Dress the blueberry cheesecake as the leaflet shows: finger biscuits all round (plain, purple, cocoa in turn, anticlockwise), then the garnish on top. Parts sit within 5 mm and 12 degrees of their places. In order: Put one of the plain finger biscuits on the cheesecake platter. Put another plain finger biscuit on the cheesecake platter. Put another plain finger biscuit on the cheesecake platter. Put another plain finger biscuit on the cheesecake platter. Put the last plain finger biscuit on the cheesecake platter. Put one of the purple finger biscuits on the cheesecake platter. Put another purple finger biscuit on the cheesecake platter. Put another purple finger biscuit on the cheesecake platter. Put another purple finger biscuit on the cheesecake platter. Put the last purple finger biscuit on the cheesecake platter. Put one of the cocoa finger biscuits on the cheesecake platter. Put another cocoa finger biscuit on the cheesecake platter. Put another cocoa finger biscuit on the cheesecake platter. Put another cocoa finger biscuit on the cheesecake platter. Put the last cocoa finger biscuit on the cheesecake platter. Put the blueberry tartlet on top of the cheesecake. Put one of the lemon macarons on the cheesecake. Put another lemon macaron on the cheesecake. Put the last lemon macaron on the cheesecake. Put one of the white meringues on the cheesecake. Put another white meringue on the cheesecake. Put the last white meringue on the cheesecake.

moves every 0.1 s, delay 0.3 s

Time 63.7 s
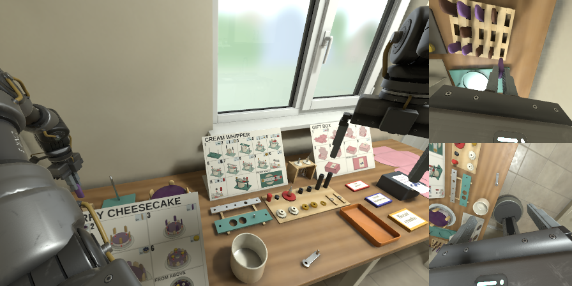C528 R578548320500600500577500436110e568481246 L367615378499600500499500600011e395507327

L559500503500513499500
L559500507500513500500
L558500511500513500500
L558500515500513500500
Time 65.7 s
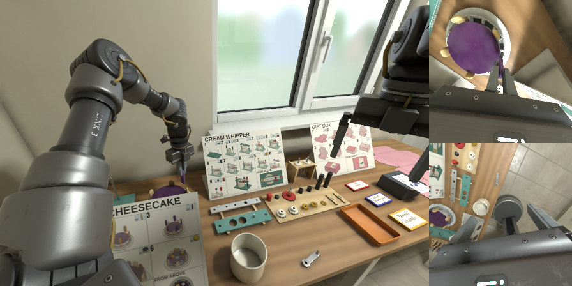C528 R578548320500600500577500436110e567481246 L466616399499600500568501573011e441508353

hold
L500510500500501500500
L500521501
L500531501
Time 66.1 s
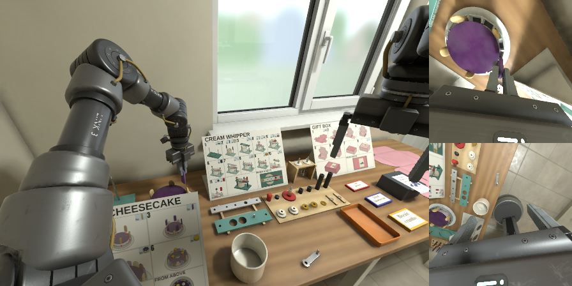C528 R578548320500600500577500436110e567481246 L466616400500600500568500573011e441508353

L500533501
L500530500500500499500
L500525499
L500519499
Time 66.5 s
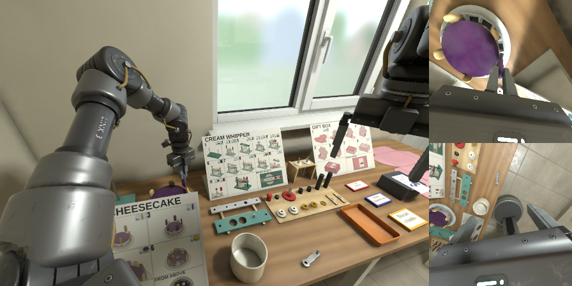C528 R578548320500600500577500436110e568481246 L466623400499600500569500573011e442512356

L500513499
L500507500
hold
hold
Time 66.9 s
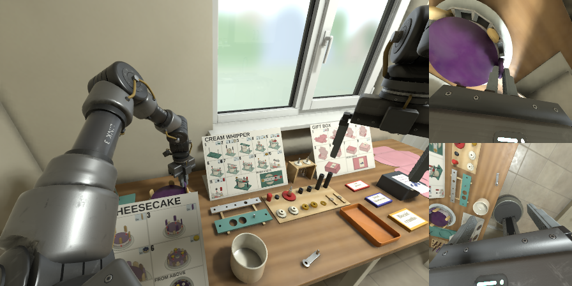C528 R578548320500600500577500436110e568481246 L466634400500600500569500573011e443519359

hold
hold
L500500500500500500511
hold
hold
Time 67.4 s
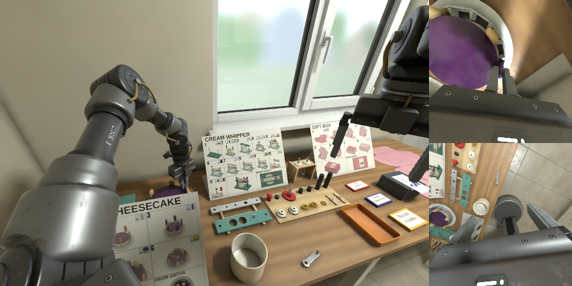C528 R578548320500600500577500436110e568481246 L466635400500600500569500573011e443520360

hold
L500497500
L500485500
L498473498
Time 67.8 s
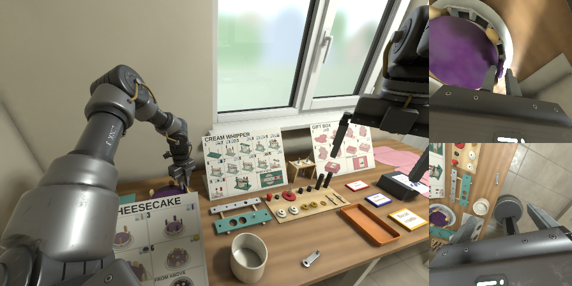C528 R578548320500600500577500436110e568481246 L466635400500600500569500573022e443520360

L485470492500497500500
L469476485500494501500
L454487480500490500500
L446495476500487500500
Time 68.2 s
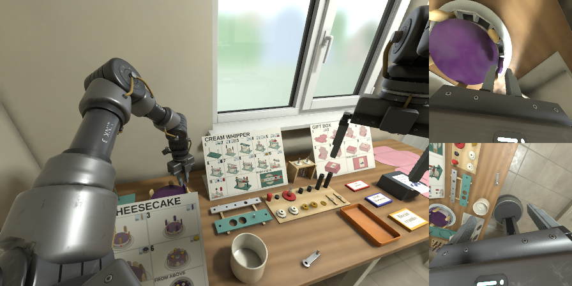C528 R578548320500600500577500436110e567481246 L466629399500600500569500573022e442517358

L443500474499485500500
L443500474499485501500
L444500474500485501500
L444500474500485500500
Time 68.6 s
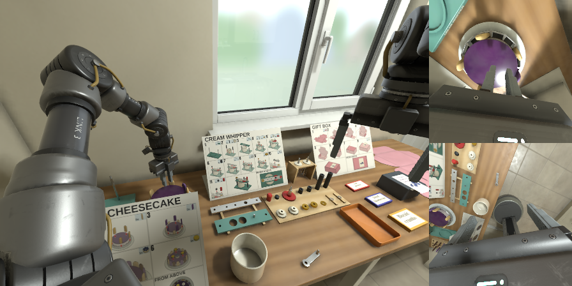C528 R578548320500600500577500436110e568481246 L445624390500600500555500583022e421511349

L443500473499485500500
L443500474499486500500
L442500474500485501500
L444500475500485501500
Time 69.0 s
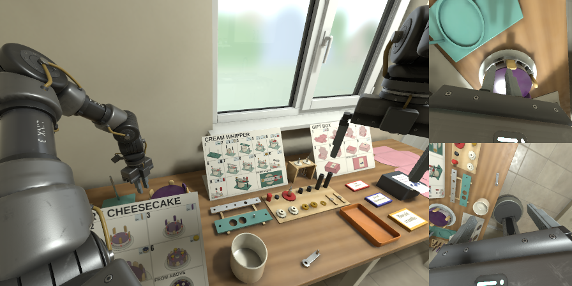C528 R578548320500600500577500436110e567481246 L425624381501600500539499592022e407510341

L444499474500485501500
L443500474499486501500
L442500474500485501500
L442500474500485500500
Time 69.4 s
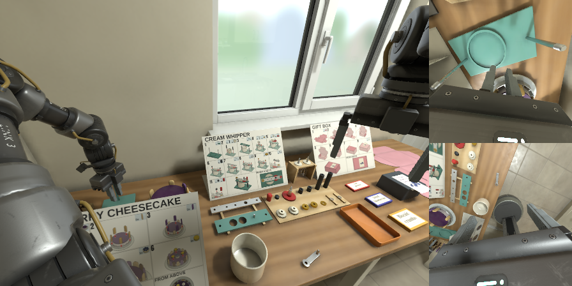C528 R578548320500600500577500436110e568481246 L400624370501600500517500598022e393508326

L444502474500485500500
L446505475500487500500
L456513480500490501500
L470519486500494501500
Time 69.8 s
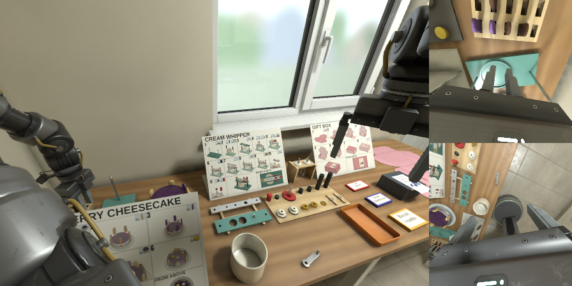C528 R578548320500600500577500436110e568481246 L378624359501600500497500600022e387507316

L485515494
L495506498500499500500
hold
hold
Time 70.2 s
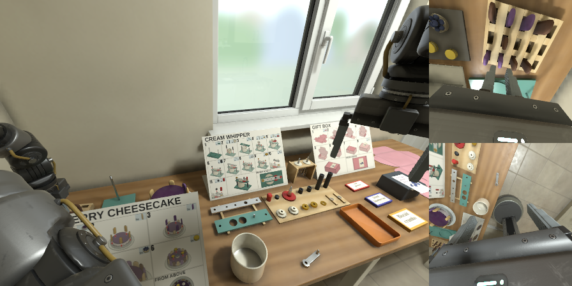C528 R578548320500600500577500436110e568481246 L365630353500600500487500599022e383512314

hold
hold
L500508500
L500514500
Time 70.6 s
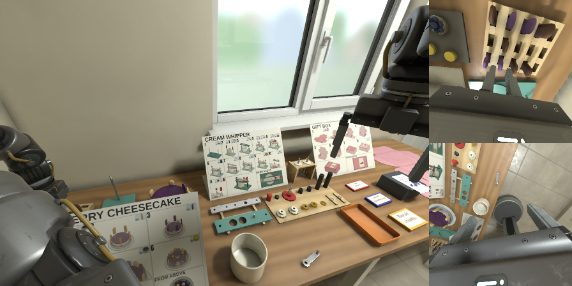C528 R578548320500600500577500436110e567481246 L364630353500600500487500599022e382512314

L500517500499500500500
L500514500
L500510500
L500505500
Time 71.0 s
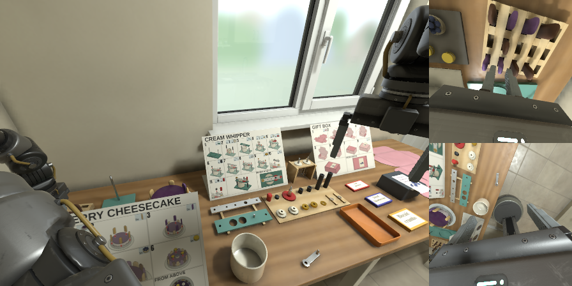C528 R578548320500600500577500436110e568481246 L364635353500600500487500599022e382515316

L500502499
hold
hold
L500499500500500500488
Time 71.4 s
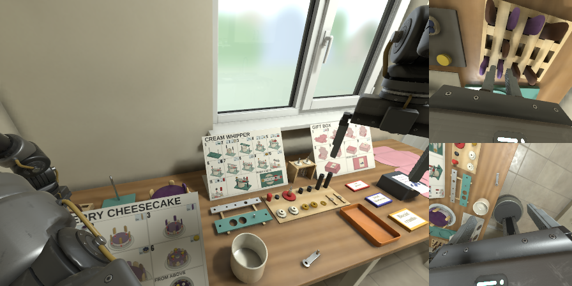C528 R578548320500600500577500436110e568481246 L364637353500600499487501599022e381517317

hold
hold
hold
L500498500
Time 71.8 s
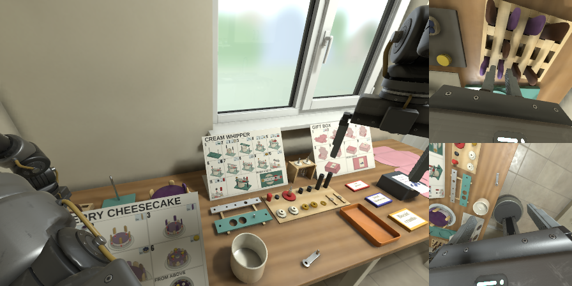C528 R578548320500600500577500436110e568481246 L364637353500600499487501599011e381517317

L500487500
L501474500
L501458500500498500500
L503450501500497500500
L513452508500495500500
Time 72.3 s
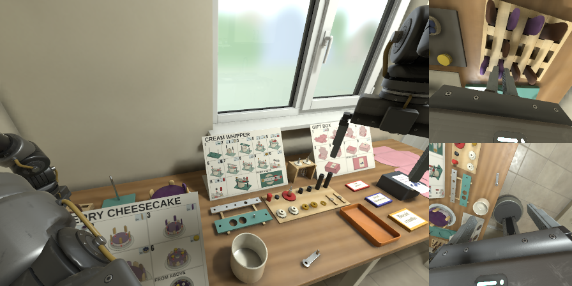C528 R578548320500600500577500436110e568481246 L364634353500600499487501599011e382514315

L527463516500495500500
L538478524500494500500e512488505
L545490529500494500500
L548498530500494500500
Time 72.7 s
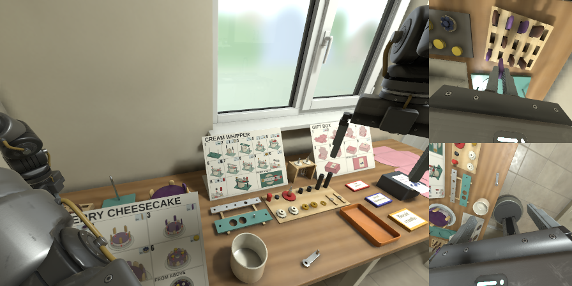C528 R578548320500600500577500436110e567481246 L366618354500600500483500599011e387504312

L549500530500494500500
L548500530500494500500
L549500531500494499500
L549500531500494499500
